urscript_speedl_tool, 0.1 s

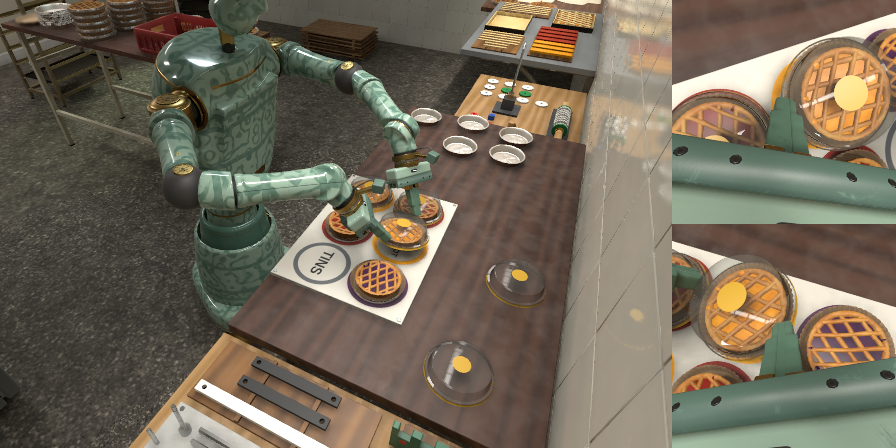R 120 697 751, 66 75 -2, 6 -8 -100, 0. L 211 712 862, 21 83 -52, -87 -8 -49, 0. Base. Camera 790, 0 66 75, 100 0 0

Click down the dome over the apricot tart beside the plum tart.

speedl(in_tool([-0.003, 0.006, -0.004, 0.00, 0.00, 0.00]), a=5) # right
rq_move(255) # right
speedl(in_tool([0.000, 0.000, 0.000, 0.00, 0.00, 0.00]), a=5) # left
rq_move(255) # left
set_base([0.000, 0.000, 0.00])
